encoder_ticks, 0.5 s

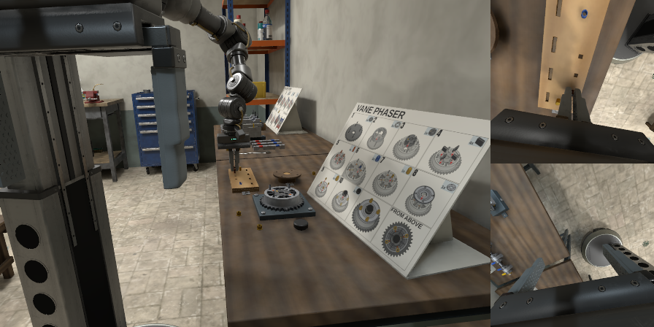R joints 121 73 -133 130 -75 -1 -131, 349 -451 296, 0 0 -100, -100 -9 0, 110. L joints 59 63 -122 117 -37 -36 -124, 249 399 38, 0 0 -100, -96 -28 0, 5. Torso joints 888. Base. Camera 493 -627 352, -19 94 -27, 98 19 -3
3424,2877,540,3527,1198,2034,553,110,2715,2768,659,3377,1633,1635,636,5,888,0,0,2048

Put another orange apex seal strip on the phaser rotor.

3424,2878,539,3526,1198,2034,552,110,2752,2782,666,3424,1573,1630,675,0,889,0,0,2048
